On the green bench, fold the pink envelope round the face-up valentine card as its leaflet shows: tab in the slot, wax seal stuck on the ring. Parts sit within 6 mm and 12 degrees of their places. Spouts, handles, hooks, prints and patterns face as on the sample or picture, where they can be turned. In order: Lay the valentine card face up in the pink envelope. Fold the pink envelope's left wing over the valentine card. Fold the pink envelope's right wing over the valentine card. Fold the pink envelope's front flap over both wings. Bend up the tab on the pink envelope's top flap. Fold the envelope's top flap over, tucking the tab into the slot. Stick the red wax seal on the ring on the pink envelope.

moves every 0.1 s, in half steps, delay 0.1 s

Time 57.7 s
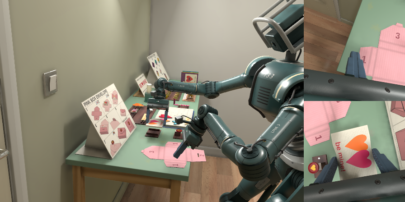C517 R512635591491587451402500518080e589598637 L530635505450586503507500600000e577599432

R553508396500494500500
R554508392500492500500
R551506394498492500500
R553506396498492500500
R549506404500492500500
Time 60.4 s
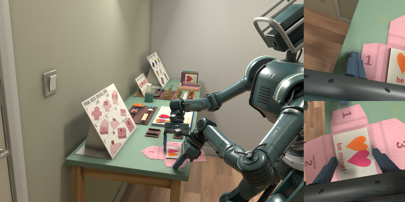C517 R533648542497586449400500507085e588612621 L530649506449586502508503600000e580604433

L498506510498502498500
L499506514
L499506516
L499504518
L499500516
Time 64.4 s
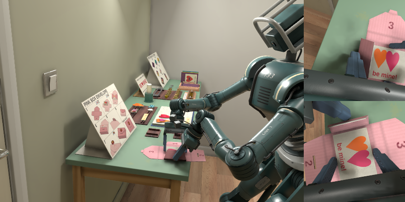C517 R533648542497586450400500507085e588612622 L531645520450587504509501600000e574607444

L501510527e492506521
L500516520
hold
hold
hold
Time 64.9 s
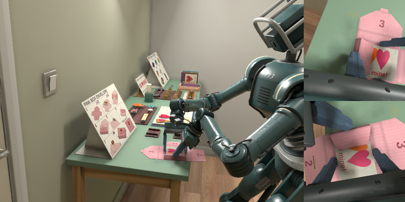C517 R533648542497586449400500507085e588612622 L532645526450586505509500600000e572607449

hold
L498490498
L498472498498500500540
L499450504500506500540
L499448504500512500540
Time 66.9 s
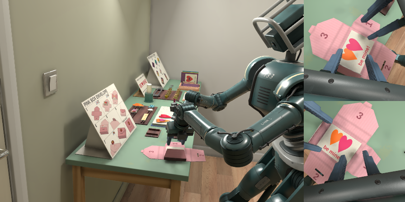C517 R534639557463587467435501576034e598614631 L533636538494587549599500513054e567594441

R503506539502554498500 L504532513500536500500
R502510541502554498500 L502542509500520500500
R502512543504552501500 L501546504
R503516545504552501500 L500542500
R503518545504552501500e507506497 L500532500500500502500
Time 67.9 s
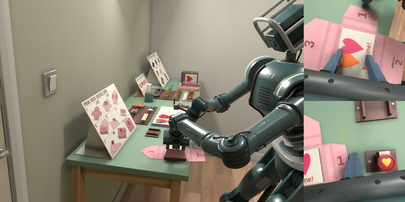C517 R535648576451587507507496600000e603617632 L534647540505586550600500491055e567598446

R500508498
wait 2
R499506496
R497506493500500500500
R496504489
R494504487
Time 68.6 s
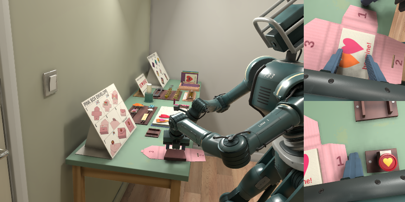C517 R535649576451587508509496600000e603617632 L534647540505586550600500491055e567598446

R495504485498498500500
R496504487e492494500
R498500489e489486506
R497494493e488486508
R497488493e491490504
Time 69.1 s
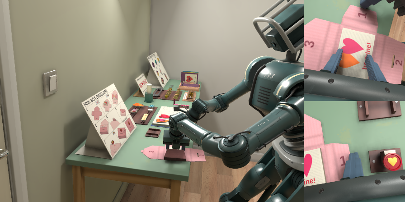C517 R534649574451587508509496600000e600616632 L534647540505586550600500491055e567598446

R499486496
R498494500
R499504506
R499512506
R500514502
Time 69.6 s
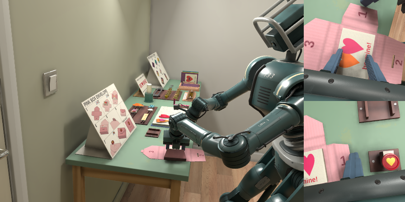C517 R534647574451587507508496600000e600614633 L534647540505586550600500491055e567598446

R499510496
R498502491
R498492489498500500500
R498482489496498501500
R498474481494498501500
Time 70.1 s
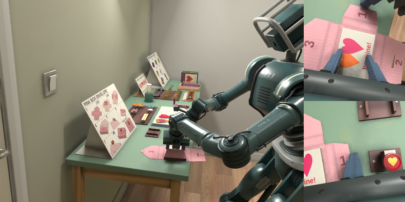C517 R534648574451587508509496600000e600614632 L534647540505586550600500491055e567598446

R495472473494500501500
R494478456494500501500e471494480
R494494446e464488477
R496512448e467488479
R496516467e474488487
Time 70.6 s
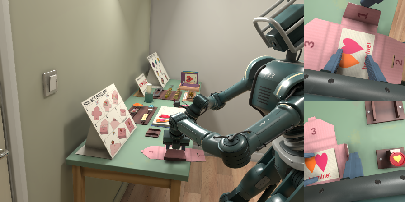C517 R534642566450587505508500600000e594613629 L534647540504586550600500491054e567598446

R498516479e485494493
R498516489
R498512498
R499508506
R500508512
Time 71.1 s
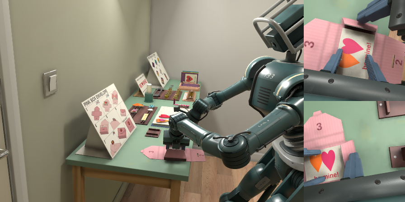C517 R533646561450587504508500600000e590611626 L534647540505586550600500491054e567598446

R500508518
R500510520
R501510516
R498510508
R498508502
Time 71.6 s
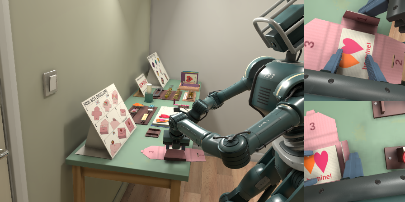C517 R534648565450587504508500600000e593611630 L534647540505586550600500491054e567598446

R499504496
R500500492
R498492491
R497486493
R496482487
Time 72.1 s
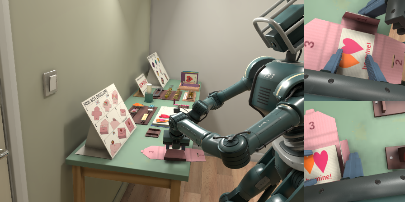C517 R534648564450587504508500600000e592611629 L534647540505586550600500491054e567598446

R496482479
R495488473
R496498471498498500500e481492484
R495508473e482488488
R496514479e486492489
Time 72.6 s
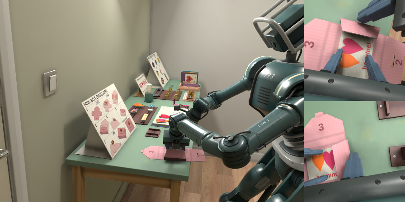C517 R533644560450587504508500600000e589610625 L534647540505586550600500491054e567598446

hold
hold
hold
R497504504
R499494514
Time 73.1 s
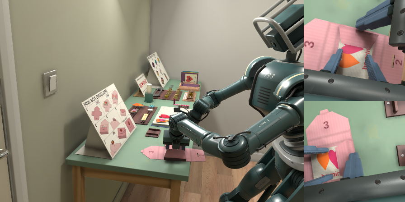C517 R533645556450587503508501600000e587609624 L534647540505586550600500491054e567598446

R501484527
R505476538500496500500
R510474541500490500500
R523480527500474500500
R534490505500456500500 L500512500
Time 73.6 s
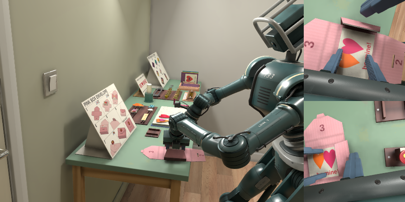C517 R534640563450587502504500600000e589606631 L534647540505586550600500491054e567598446

R542494494500448500500 L500498502496498501500
R542494492500448500500 L499482504494494501540
R542492492500450500500 L497466506490480500540
R543492488500450500500 L491460506484464497540
R540494485500448500500 L489460506482454497540
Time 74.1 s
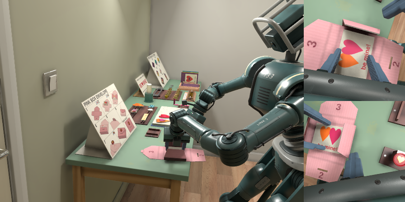C517 R545637563454587480460500592000e597600643 L533644540501589546600500498066e566596447

R538498481500448500500 L489462506482452497535
R540500471498448498500 L491466506483454495500
R544502462498448498500 L489474506481454492500
R544506454498450498500e485494493 L489486504482454486500
R541510445498450498500 L493494503483454480500
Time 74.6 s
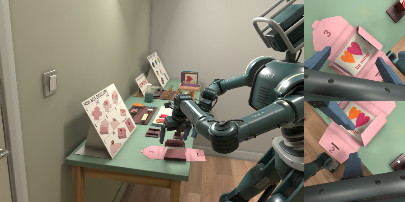C517 R556637556469587461422501563000e600596648 L530634542489595528592498540110e560589455

R538510440498448498500 L496498499486454479500
R538512440498448498500 L496500499486456479500
R538510442498450498500 L496500499486456479500
R535510448500456498500 L496500501486456479500
R521506467500472500500 L496500499484456478500
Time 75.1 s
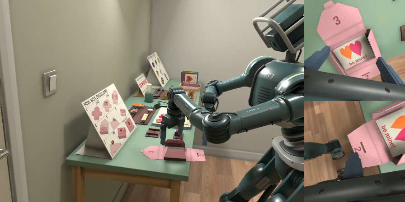C517 R567639541493586450402503520000e592598640 L529634542499599511566492575110e557586466

L496500499484456478500
R500500500 L496500499485456481500
L498500500485456481500
L496500497486456479500
L498500500487460481500
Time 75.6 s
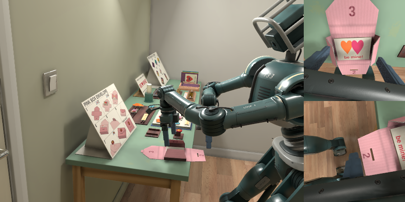C517 R570640537499587450400503508000e589599637 L528633542517599500528495596110e556585477

L500500500492476488500
hold
hold
hold
L498512498
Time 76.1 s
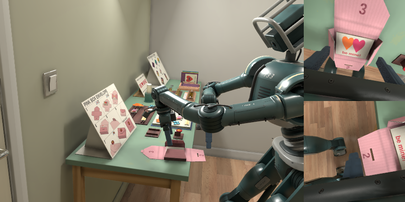C517 R570640537499586450400503508000e589599637 L527633542526597498509500600110e556584481

L499524496
L499528496498498500500
L498528498
L500528500
L500526500
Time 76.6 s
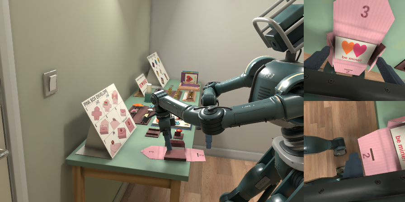C517 R570640537499586450400503508000e589599637 L527639541526597497508501600110e556586481

L500522500
R500502500 L500518500500500502486
R500516500500498500500 L500514500
R502532500 L500510500500500500476
R502534500500498500500 L500508500
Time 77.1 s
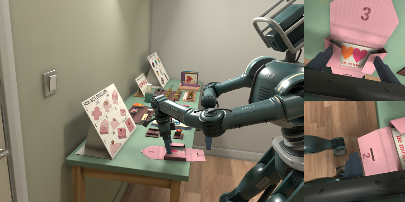C517 R570642537499587450400503507000e589599637 L527644541525597497508501600092e557588482

R500530500 L500506500500500500487
R498526500 L500504500
R500522500 L500504500
R500514500
hold
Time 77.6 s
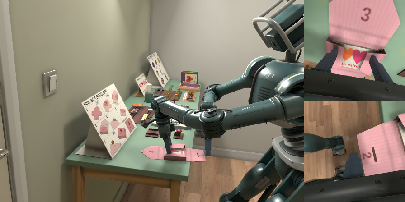C517 R570650537500586450400503507000e591603637 L527645541525597497508501600075e557589482

hold
hold
R494498499 L500506500
R490496500500500498500 L500510500
R490496500 L500512500
R492496500 L500512500
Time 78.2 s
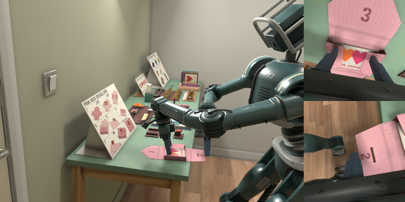C517 R569650537500587450400504507000e591602636 L527646541525597497508501600075e558589482

R494490501 L500514500
R492482500
R488474500500502502500
R482468500501502506500
R475464501
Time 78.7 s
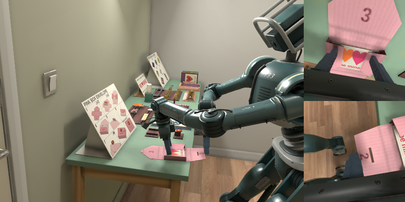C517 R568646537500587450400504507000e590601636 L527646541525597497508501600075e558589482

R465462503501500506500
R446470504
R432484505
R427502506
R444514505
